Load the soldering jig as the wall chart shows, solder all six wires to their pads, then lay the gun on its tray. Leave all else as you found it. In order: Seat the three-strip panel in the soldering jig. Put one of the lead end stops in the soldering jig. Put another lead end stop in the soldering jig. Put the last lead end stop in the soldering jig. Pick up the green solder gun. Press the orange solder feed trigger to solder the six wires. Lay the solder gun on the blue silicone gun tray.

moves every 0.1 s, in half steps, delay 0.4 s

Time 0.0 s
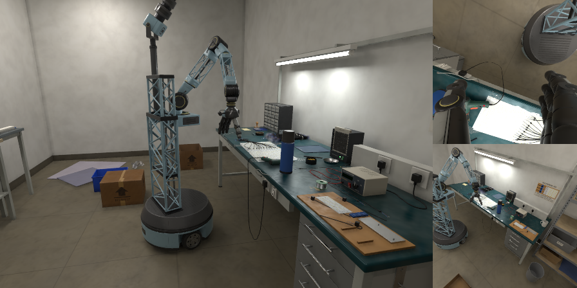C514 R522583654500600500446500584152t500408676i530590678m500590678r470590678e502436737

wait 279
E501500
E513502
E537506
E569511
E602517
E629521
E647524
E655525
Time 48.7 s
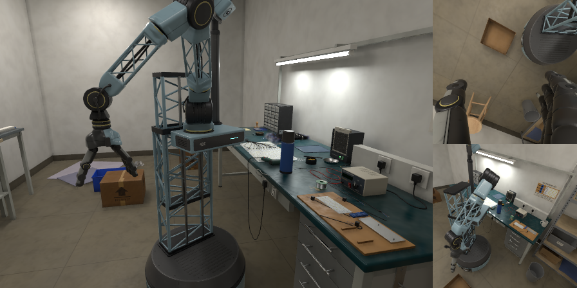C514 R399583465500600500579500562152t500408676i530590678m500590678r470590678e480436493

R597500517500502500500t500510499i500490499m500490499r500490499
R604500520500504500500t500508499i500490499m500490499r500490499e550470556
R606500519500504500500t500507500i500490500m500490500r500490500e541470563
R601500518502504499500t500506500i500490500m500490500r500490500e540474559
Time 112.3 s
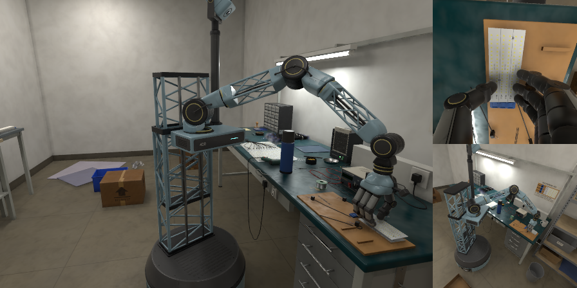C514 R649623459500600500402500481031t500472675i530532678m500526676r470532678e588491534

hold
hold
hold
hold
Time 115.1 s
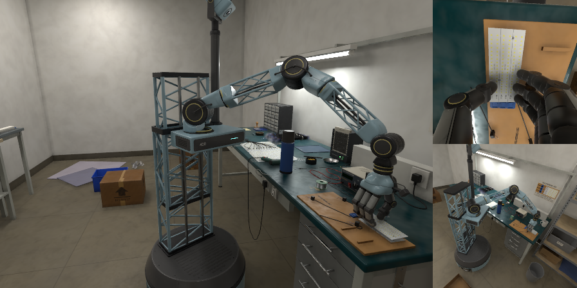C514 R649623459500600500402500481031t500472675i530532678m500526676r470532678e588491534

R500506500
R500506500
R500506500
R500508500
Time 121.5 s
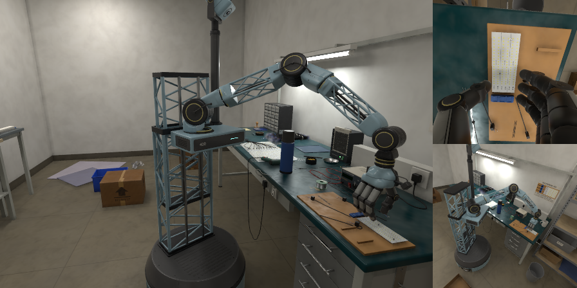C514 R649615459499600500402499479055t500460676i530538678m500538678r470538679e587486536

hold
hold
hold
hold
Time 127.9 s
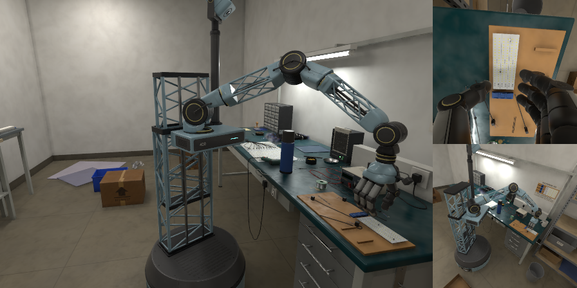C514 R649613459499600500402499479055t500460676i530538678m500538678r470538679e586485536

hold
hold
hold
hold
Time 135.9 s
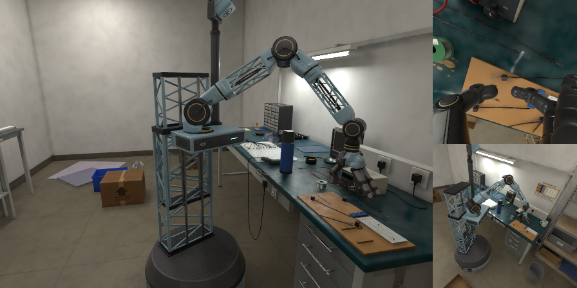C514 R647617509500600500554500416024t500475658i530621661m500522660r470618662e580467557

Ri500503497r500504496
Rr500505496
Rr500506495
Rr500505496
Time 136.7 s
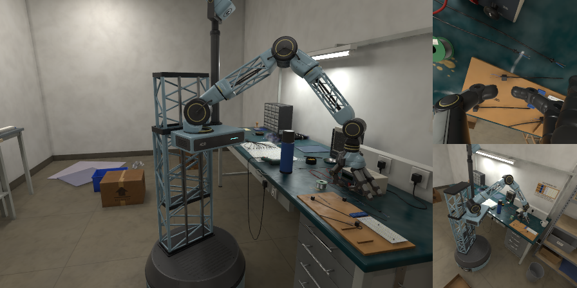C514 R647617509500600500554500416024t500475658i530624657m500522660r470619662e580467557

hold
hold
Rr500502498
hold
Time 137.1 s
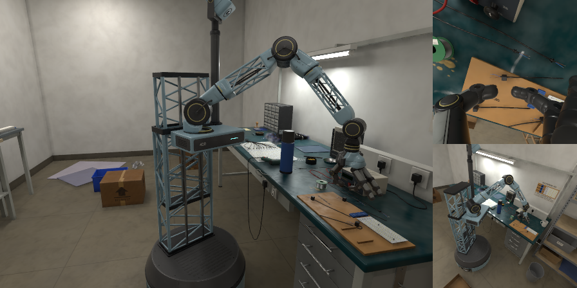C514 R647617509500600500554500416024t500475658i530624657m500522660r470623658e580467557

hold
Rr500503497
hold
hold
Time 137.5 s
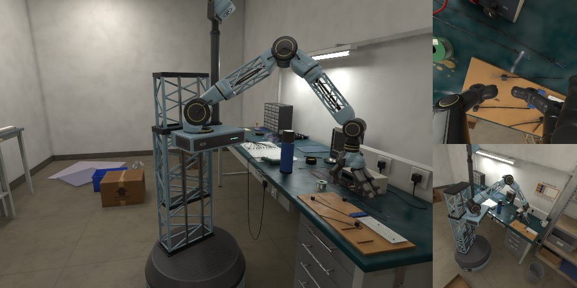C514 R647617509500600500554500416024t500475658i530624657m500522660r470623659e580467557

hold
hold
hold
hold
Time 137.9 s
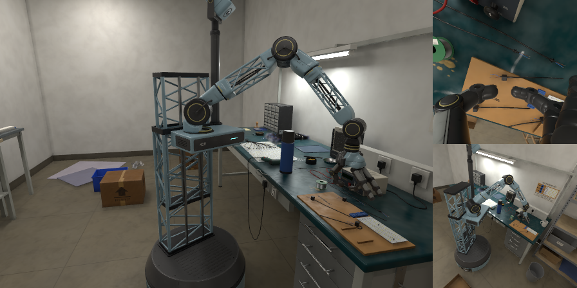C514 R647617509500600500554500416024t500475658i530624657m500522660r470623659e580467557

hold
hold
hold
hold
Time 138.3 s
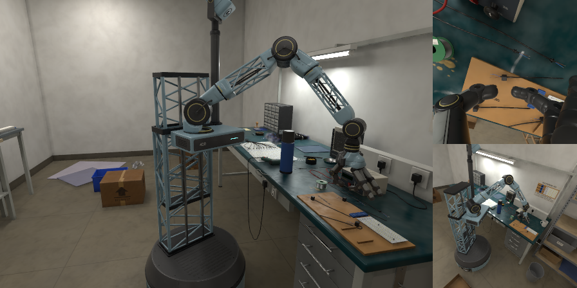C514 R647617509500600500554500416024t500475658i530624657m500522660r470622659e580467557

hold
hold
hold
hold
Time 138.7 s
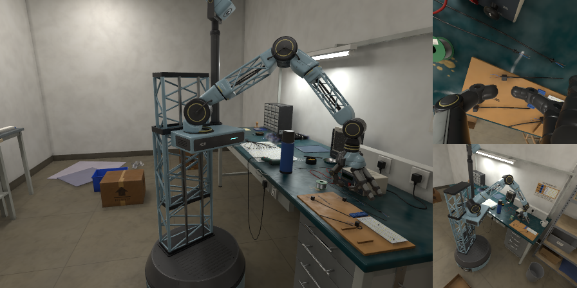C514 R647617509500600500554500416024t500475658i530624657m500522660r470622659e580467557

hold
hold
hold
hold
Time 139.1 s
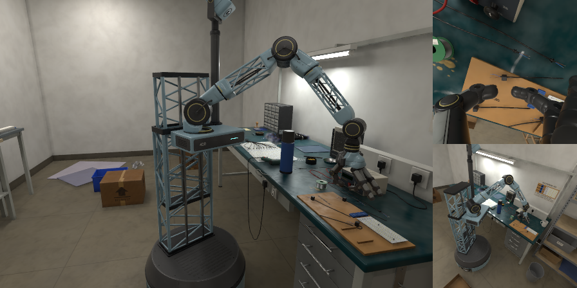C514 R647617509500600500554500416024t500475658i530624657m500522660r470622659e580467557

hold
hold
hold
hold
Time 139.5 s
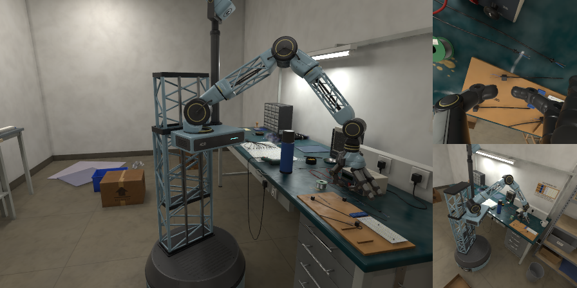C514 R647617509500600500554500416024t500475658i530624657m500522660r470622659e580467557

hold
hold
hold
hold
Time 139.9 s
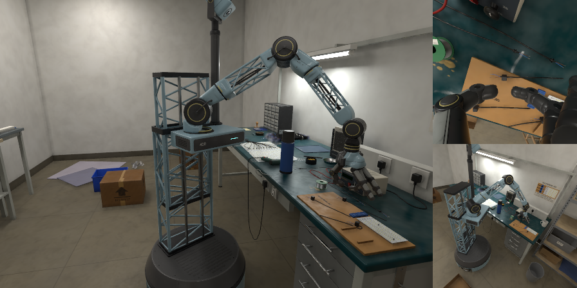C514 R647617509500600500554500416024t500475658i530624657m500522660r470622659e580467557

hold
hold
hold
hold
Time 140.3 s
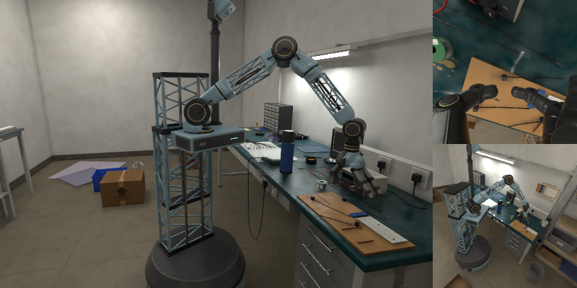C514 R647617509500600500554500416024t500475658i530624657m500522660r470622659e580467557

hold
hold
hold
hold
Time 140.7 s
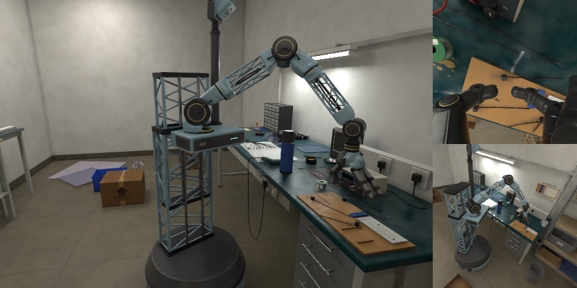C514 R647617509500600500554500416024t500475658i530624657m500522660r470622659e580467557

hold
R500514500
R500530500
R502546499
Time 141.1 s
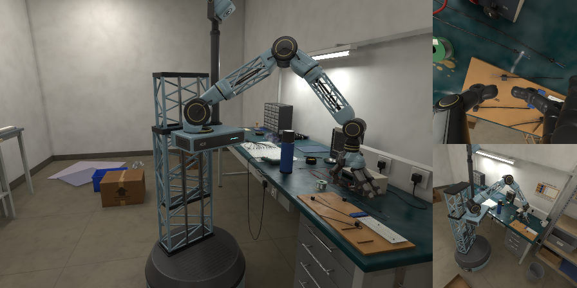C514 R647617509500600500554500416024t500475658i530624657m500522660r470622659e580467557

R502548499500502500500
R498542501
R498530501
R500516500
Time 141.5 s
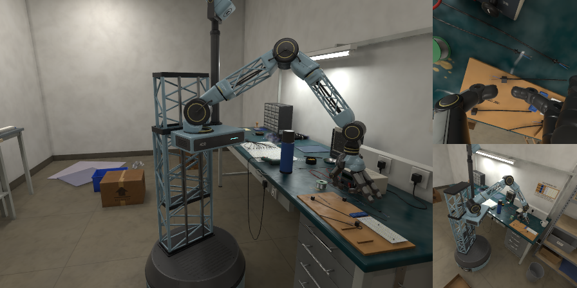C514 R648623509500600500554500416024t500475658i530624657m500522660r470622659e582470556

hold
hold
hold
hold
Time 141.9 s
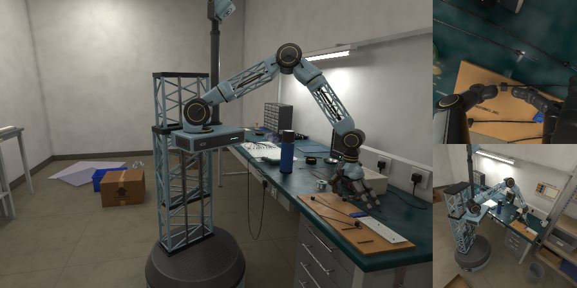C514 R647630509500600500553500415024t500475658i530624657m500522660r470622659e585475555

hold
hold
hold
hold
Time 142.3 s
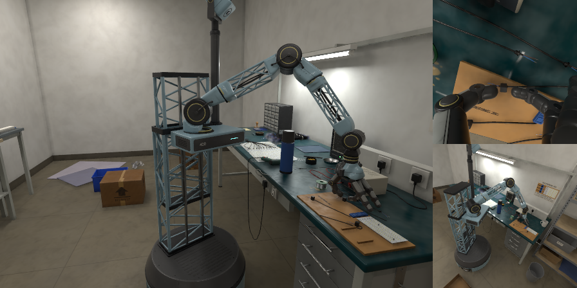C514 R648630509500600500553500415024t500475658i530624657m500522660r470622659e585475555

hold
Rt500501500m500499500r500502498
Rt500504500m500496500
Rt500505500m500495500
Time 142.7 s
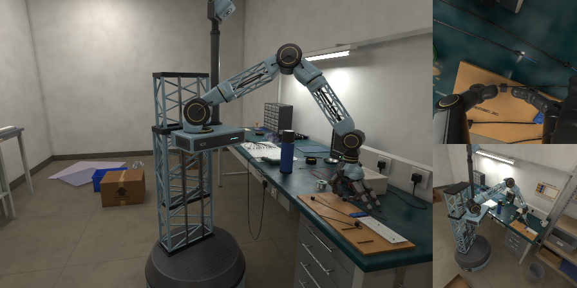C514 R648630509500600500553500415024t500475658i530624657m500522660r470622659e585475555

Rt500505500m500495500
Rt500504500m500495500
Rt500503500m500495500
Rt500503500
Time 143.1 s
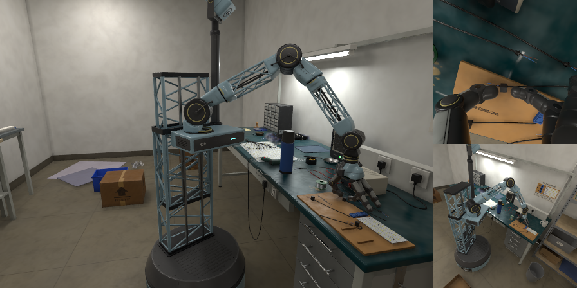C514 R648630509500600500553500415018t500478658i530624657m500519660r470622660e585475555

Rt500504500m500498500
Rt500501499i500499501m500497499
Rt500501498i500495504m500496497r500500499
Ri500493506r500498502
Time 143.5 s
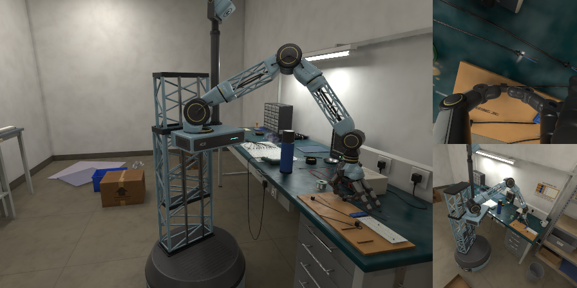C514 R648630509500600500553500415009t500481658i530624657m500514660r470621660e585475555

Rt500503499i500492506m500495498r500497503
Rt500504498i500492506m500495498r500497503
Ri500492506m500494498r500496503
Rt500505498i500492505m500493497r500494504
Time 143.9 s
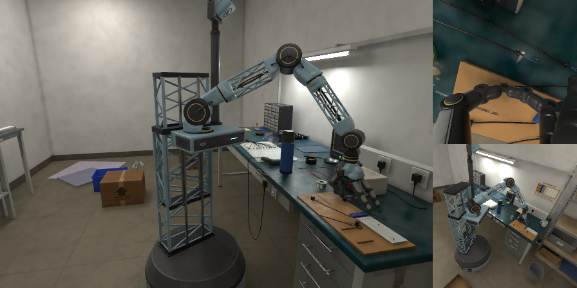C514 R648630509500600500553500415007t500482658i530620660m500512659r470618662e585475555

Rt500504498i500492505m500494497r500495504
Ri500492505r500497502
Rt500503498i500492505m500495498
Ri500492504m500496498r500501499
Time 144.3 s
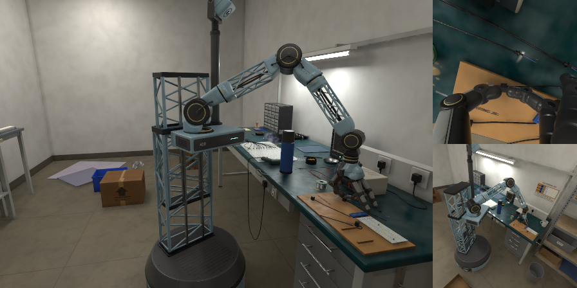C514 R648630509500600500553500415007t500482658i530611668m500512660r470612668e585475555

Rt500503499i500497502r500500499
Ri500501499m500497499
Rt500502499i500504498r500498501
Ri500505497r500496502
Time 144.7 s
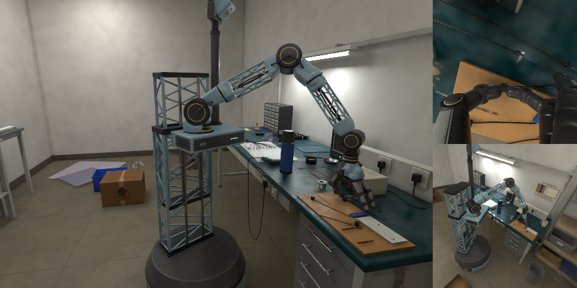C514 R648630509500600500553500415007t500482658i530601673m500512660r470609669e585475555

Ri500505497r500498501
Ri500505497r500499500
Ri500504498r500502499
Ri500504498m500498499r500503499
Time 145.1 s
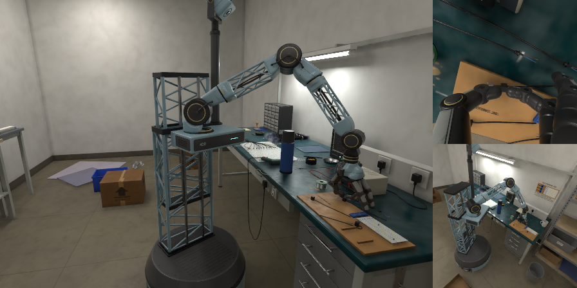C514 R648630509500600500553500415007t500482658i530603672m500512660r470608670e585475555

R498496499t500503498i500504498m500496498r500504498
R498482499t500506497i500501499m500492496r500500499
R499468498500504500500t500509495i500497502m500487492r500498501
R500460494500518500500i500494503m500486492r500493504
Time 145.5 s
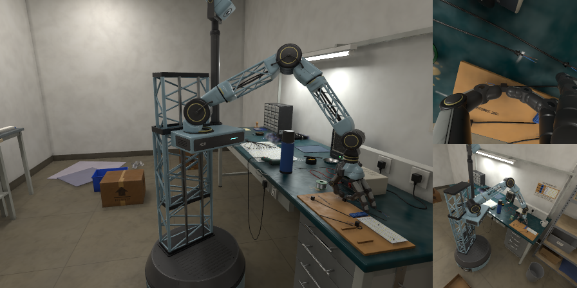C514 R648630509500600500553500415007t500482658i530609669m500512660r470609669e585475555

R500464487500534500500t500510495i500492505m500485492r500492505
R499472482502552499500i500492504r500492505
R500478477502566499500i500492504r500492504
R499484475501574502500i500494503
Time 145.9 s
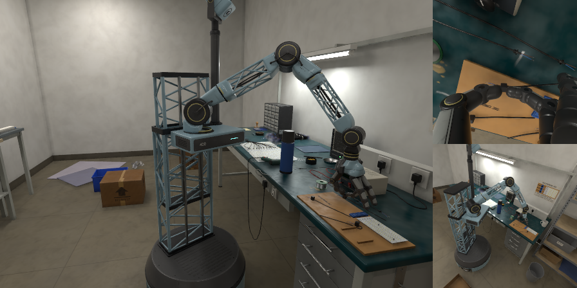C514 R647624509500600500548500412006t500482658i530608670m500512660r470608669e583471557

R499488475501578502500i500495502r500496502
R499492475500580500500i500496502r500497501
R499494475500580500500
R500496477500578500500
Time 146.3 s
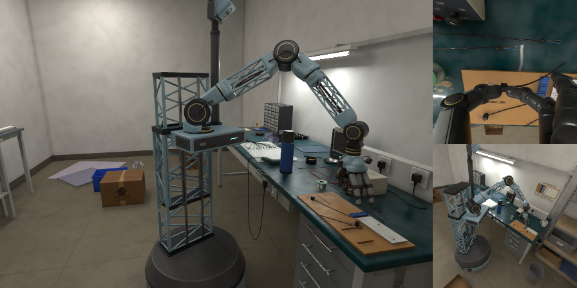C514 R647619503500600501497501400006t500483659i530598675m500512660r470598675e583471560

R500498477500578500500
R497498476499580502500
R500498477501580502500
R500500479500580500500
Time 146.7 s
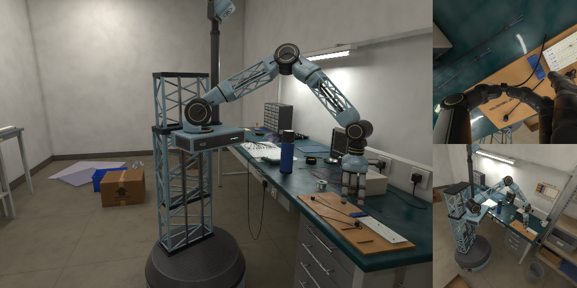C514 R647618499500600501447501415006t500483659i530595676m500512660r470595676e586475565

R499500475500580500500
R500500477498578501500
R498502478500578500500
R498502478500580500500
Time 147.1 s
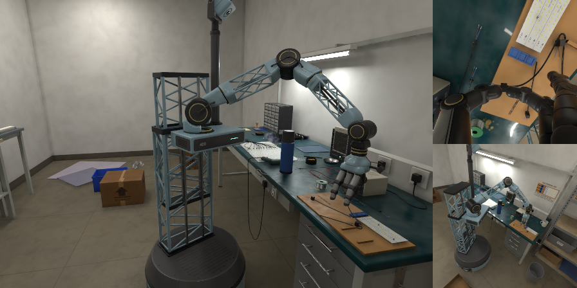C514 R647617494500600501408500460006t500483659i530595676m500512660r470595676e589481568

R497502476500580500500
R500502477500578500500
R499504475500578500500
R500506473500580500500
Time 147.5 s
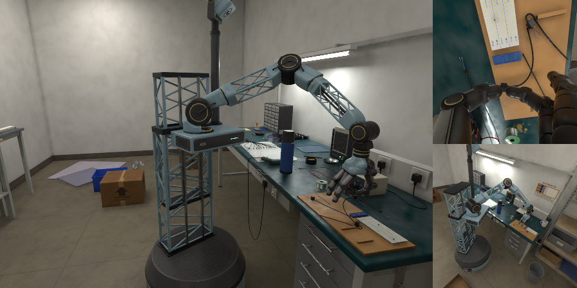C514 R646618489500600500403500526006t500483659i530595676m500512660r470595676e591487571

R498510473500578500500
R499512475500572500500
R498514478500564500500
R499516482500552500500
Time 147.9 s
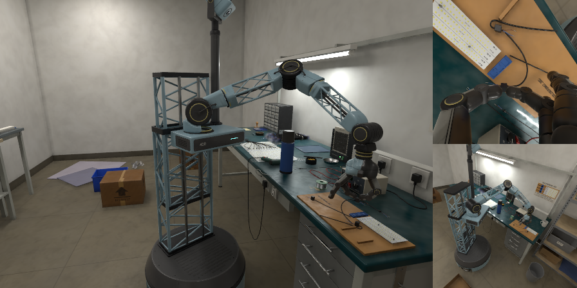C514 R646618484500600500429500571006t500483659i530595676m500512660r470595676e594493571

R498520486500540500500
R499524490500522500500e508528498
R499526496
R500518500
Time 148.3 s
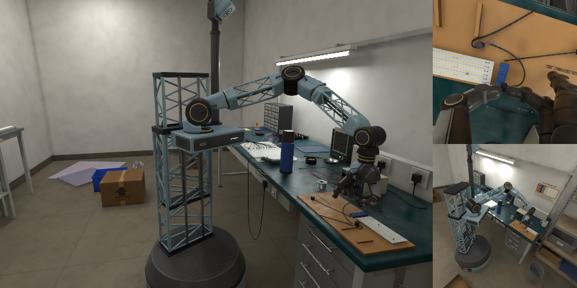C514 R646621479500600500470500595006t500483659i530595676m500512660r470595676e596500570

hold
hold
hold
hold
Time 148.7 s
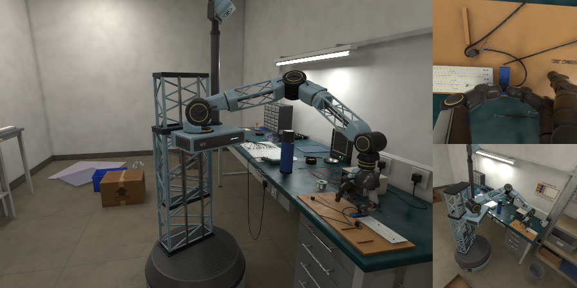C514 R646626478500600500480500598006t500483659i530595676m500512660r470595676e598505570

hold
hold
hold
hold
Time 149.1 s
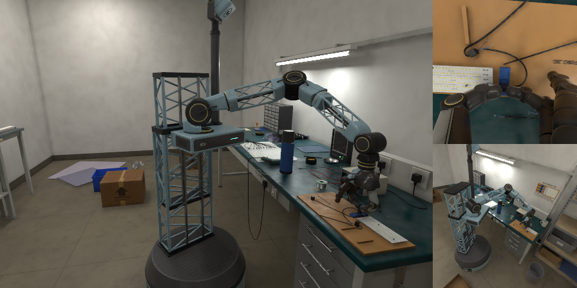C514 R646626478500600500480500598006t500483659i530595676m500512660r470595676e598505570

hold
hold
hold
hold
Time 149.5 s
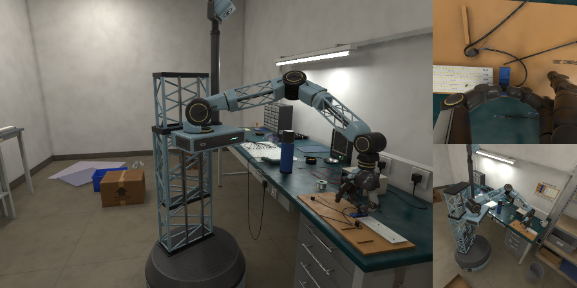C514 R646626478500600500479500598006t500483659i530595676m500512660r470595676e598505570

hold
hold
hold
hold
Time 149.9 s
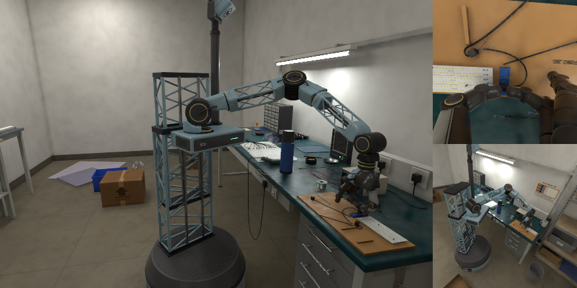C514 R646626478500600500479500598006t500483659i530595676m500512660r470595676e598505570

hold
hold
hold
hold
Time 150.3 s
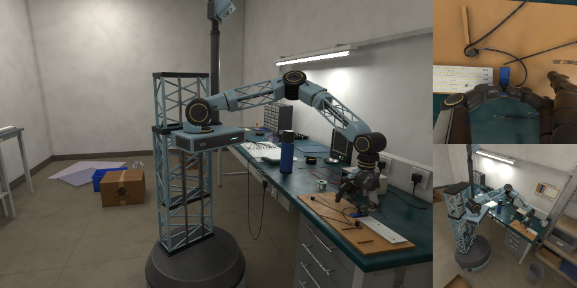C514 R646626478500600500479500598006t500483659i530595676m500512660r470595676e598505570

hold
hold
hold
hold
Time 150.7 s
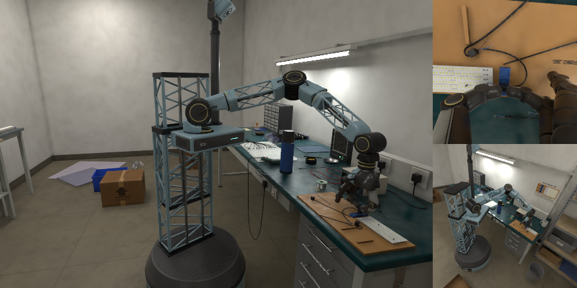C514 R646626478500600500479500598006t500483659i530595676m500512660r470595676e598505570

hold
hold
hold
hold
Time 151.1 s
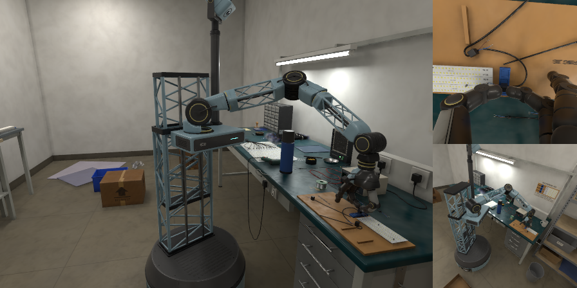C514 R646626478500600500479500598006t500483659i530595676m500512660r470595676e598505570

hold
hold
hold
hold
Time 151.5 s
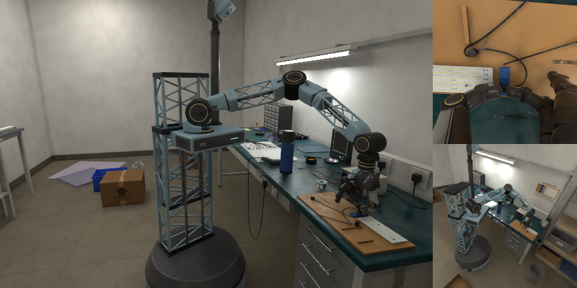C514 R646626478500600500479500598006t500483659i530595676m500512660r470595676e598505570

hold
hold
hold
hold
